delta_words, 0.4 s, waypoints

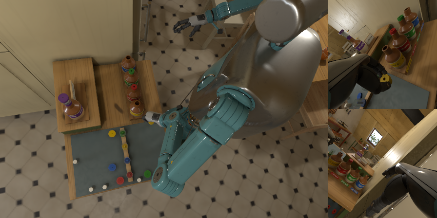R 241 883 721, -47 88 -11, -86 -48 -19, 96, tips 15 -12 123, 21 106 124, 4 106 125. L 92 1042 268, 0 100 0, 95 0 -30, 22, tips 16 -28 124, 23 -63 125, 6 -65 125. Base. Camera 1194, 14 94 30, 99 -15 0

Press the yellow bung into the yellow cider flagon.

R right 0t500500500i500500500m500500500 L left 53 up 54 away 61 ccw 13 close 15t501482495i499508497m500511496
